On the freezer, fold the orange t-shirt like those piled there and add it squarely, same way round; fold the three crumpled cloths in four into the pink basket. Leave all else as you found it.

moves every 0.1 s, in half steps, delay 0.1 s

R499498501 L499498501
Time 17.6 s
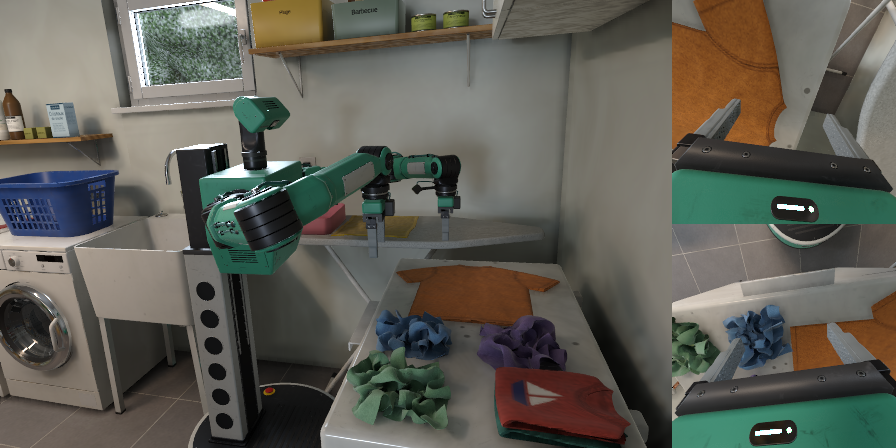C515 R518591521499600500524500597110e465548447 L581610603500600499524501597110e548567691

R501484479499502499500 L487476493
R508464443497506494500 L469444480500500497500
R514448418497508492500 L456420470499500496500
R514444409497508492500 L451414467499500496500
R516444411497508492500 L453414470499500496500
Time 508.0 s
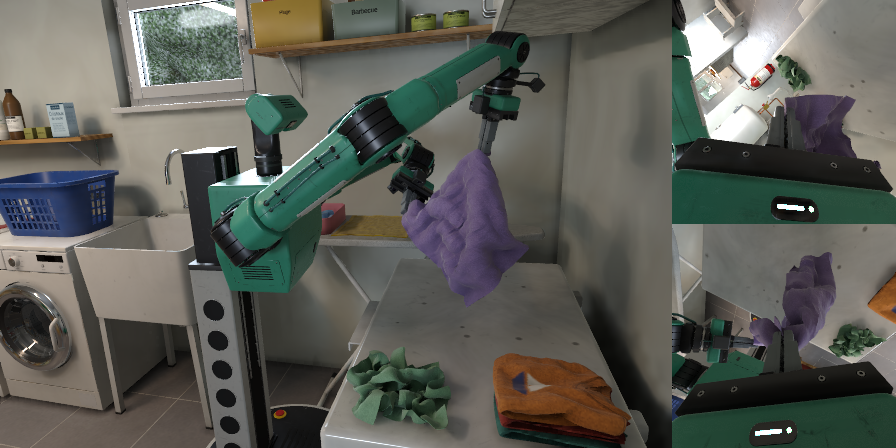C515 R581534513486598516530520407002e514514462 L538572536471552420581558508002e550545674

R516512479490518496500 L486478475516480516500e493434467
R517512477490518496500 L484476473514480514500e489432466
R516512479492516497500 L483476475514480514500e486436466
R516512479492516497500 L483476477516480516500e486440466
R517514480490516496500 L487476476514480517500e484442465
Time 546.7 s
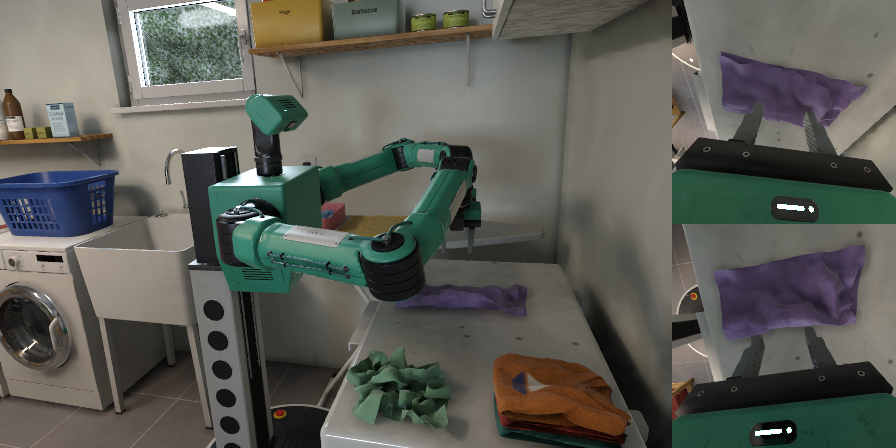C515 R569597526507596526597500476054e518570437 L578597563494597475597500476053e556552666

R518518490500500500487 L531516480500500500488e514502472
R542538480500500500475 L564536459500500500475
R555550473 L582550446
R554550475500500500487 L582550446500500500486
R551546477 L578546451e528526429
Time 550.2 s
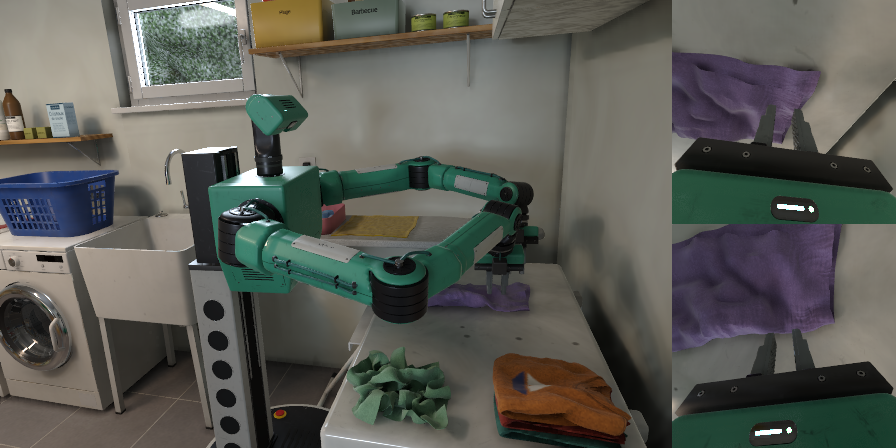C515 R591622519507596527597500477031e521583441 L614622547494597475597500477031e567565639

R460444517500500500511 L436444521500500500511e487470541
R462444516 L436444521e484466541
R462444513501500501511 L436444521500500500511
R463446514 L436444521
R466448514500500500500 L442448518
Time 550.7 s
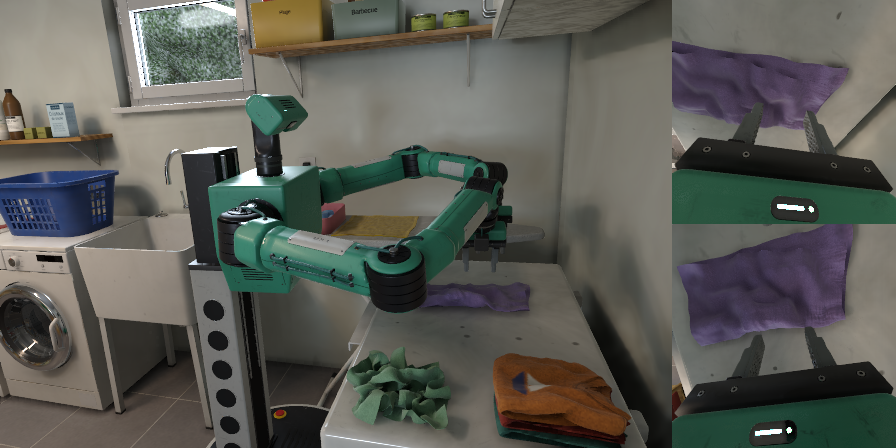C515 R582608522507596527597500477054e520576439 L598608553495597475597499477054e563557652

R476466510 L462468513
L484488504
hold
hold
hold
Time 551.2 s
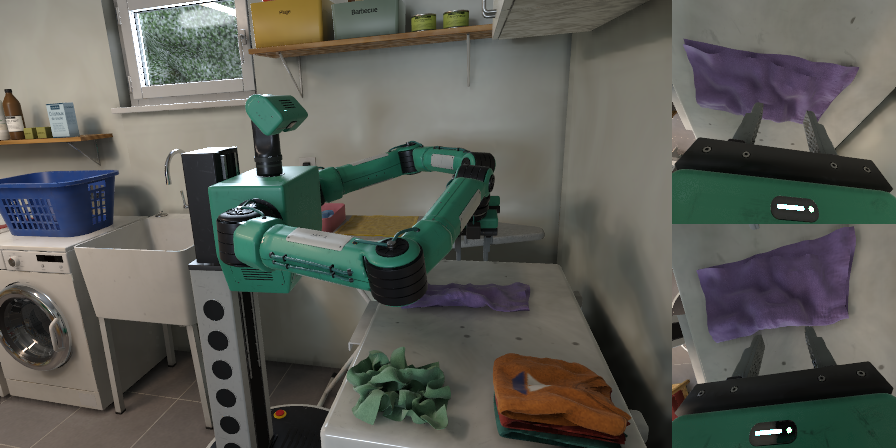C515 R578602524507596527597500476054e519573439 L592603555494597475597500477054e561554656

R496498501
R496498501 L497496500
R494498500 L497496500
hold
R497498500
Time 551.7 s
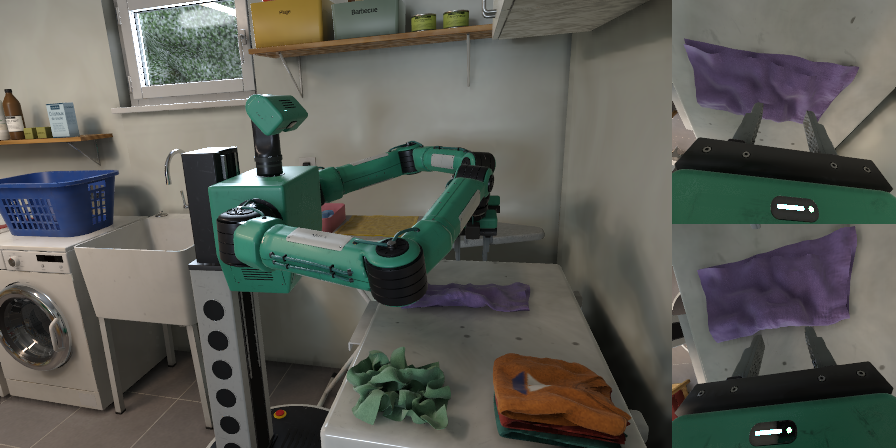C515 R578602524507596527597500477054e519573439 L592602555494597475597500477054e561554656

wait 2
R528528494 L500498508
R558556487500500500497 L501498518
R572574484 L504500524
R572572484 L506500525
R572572484 L503498523
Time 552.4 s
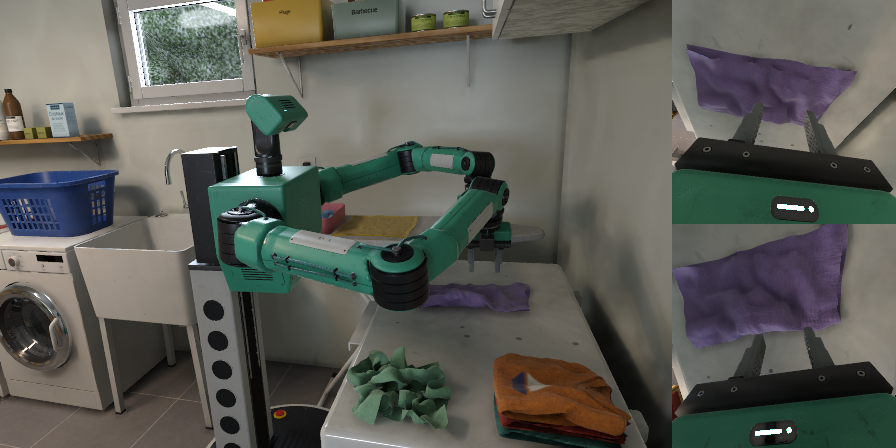C515 R588612522506596527597501477051e522578442 L593602558494597475597500477054e560554659

R566570484 L501496521e494496511
R544562490 L500498514
R517552497
R503548500
R500544500
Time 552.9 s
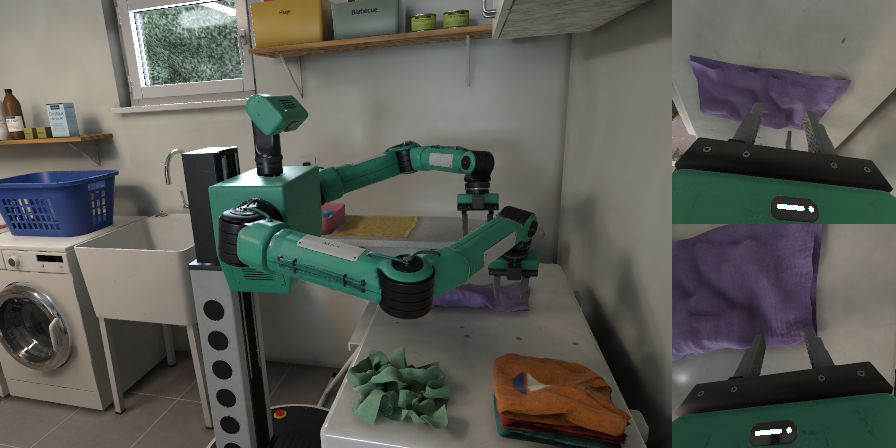C515 R601629520506596527597500477051e525585448 L594602563494597475597499477054e559554662

R501528504
R503508511
R501500516500500500497
R501498516500500500496
R501498516
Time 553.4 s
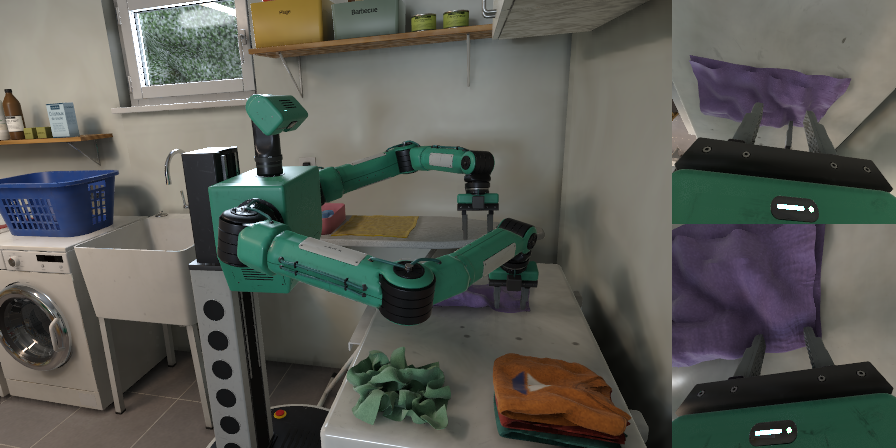C515 R602635522506596527597500477048e525588450 L594602563494597475597500477054e559554662

R503498514500500500503
R503498514
R503498514
R503498517
R503498514
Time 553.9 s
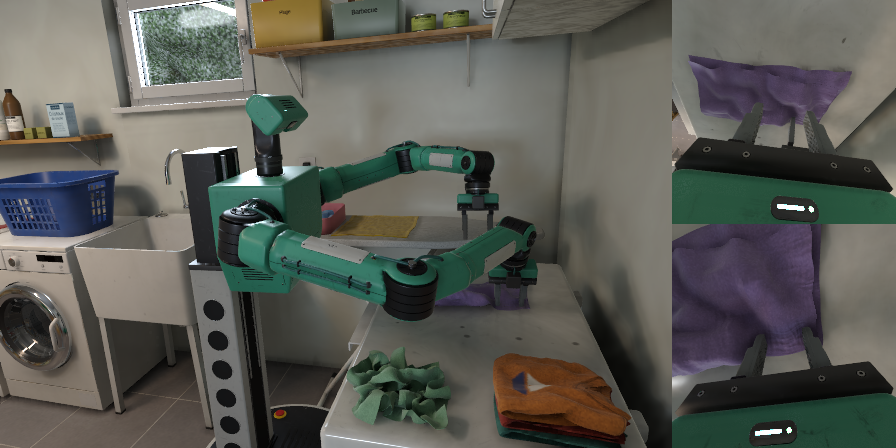C515 R604635526506596527597500477047e527588453 L594602563494597475597500477054e559554662

R503498514
R501494513
R499480510
R497462503
R494454500
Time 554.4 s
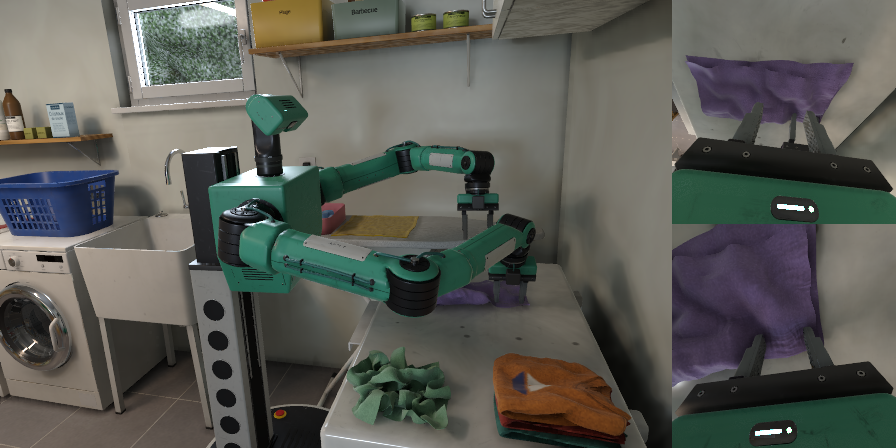C515 R605634529506596527597500477050e529587456 L594602563494597475597500477054e559554662

R494456497
R494472497
hold
hold
hold
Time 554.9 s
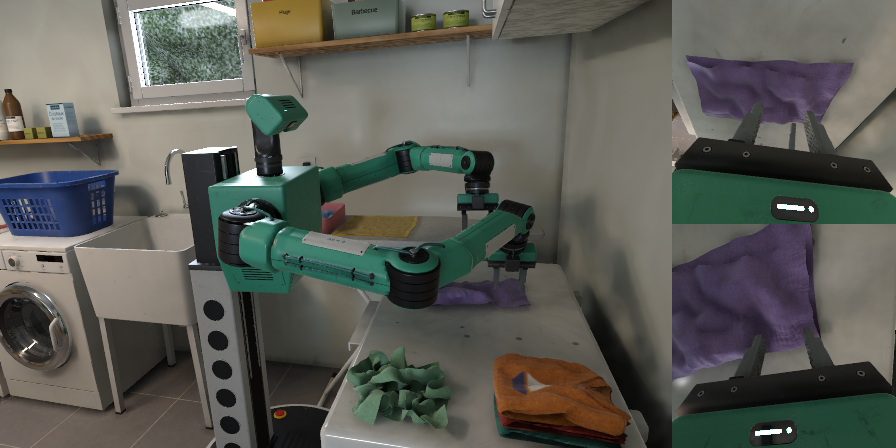C515 R604626529506596527597500477050e529583455 L594602563494597475597500477054e559554662

hold
hold
R499498499
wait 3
R504492504503514503493 L501504504497488506497
R511486511504528507487 L504510510496474513495
R513484516504534510500 L507516513493466516500
R513484516504534510493 L507514513493466516497
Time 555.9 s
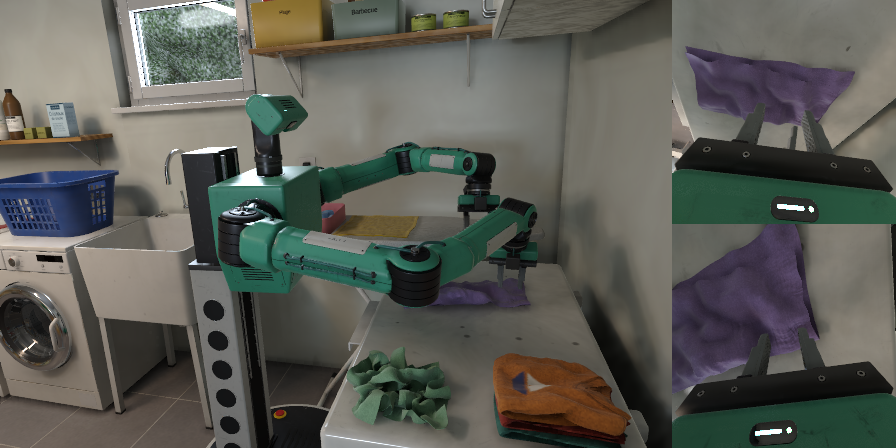C515 R606624530506596528593504464037e530583457 L594604564492596472599505488049e559555663

R511484514507534510500 L506514511493466516500
R511484514507534510494 L506514511494466514500
R513486513507534510500 L506514511494466514500e494510514
R513484516504534510493 L506514511494466514495
R513484516504534510500 L508512511492466514500
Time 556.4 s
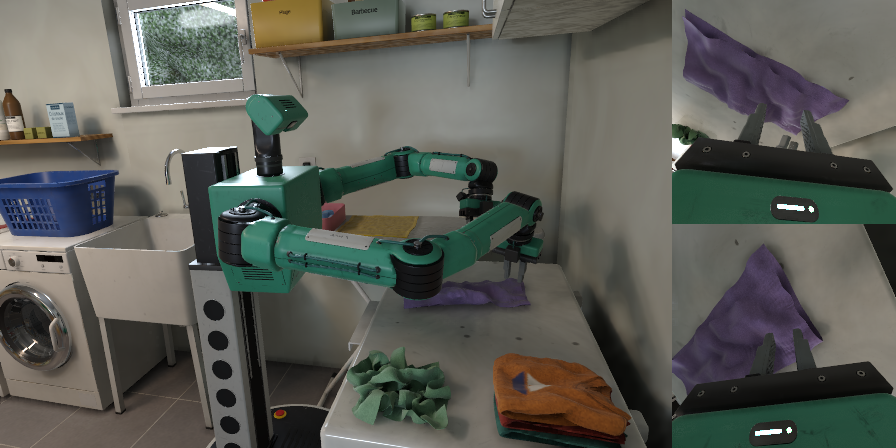C515 R610621534507595531577515438017e532581461 L597608567489592463596519518041e557559668

R511484514506534508494 L508514511493468516500
R513484513507534510500 L507514510494468514500
R514486514507534510500 L506514508494466514496
R513496524506534511500 L503516500496468516500
R510508535506534511500 L501520490499470518500e506506492
